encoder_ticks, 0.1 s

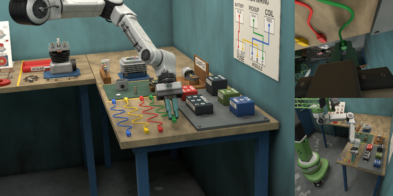R joints -31 88 123 109 77 25 43, 768 -220 53, -11 -61 -79, 97 -23 4, 14. Torso joints 459. Base. Camera 144 -1731 631, 31 90 -30, 94 -34 -5
1694,3053,3448,3288,2920,2338,2536,14,459,0,0,2048

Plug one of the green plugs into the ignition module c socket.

1592,2877,3233,3342,3194,2677,2477,0,459,0,0,2048
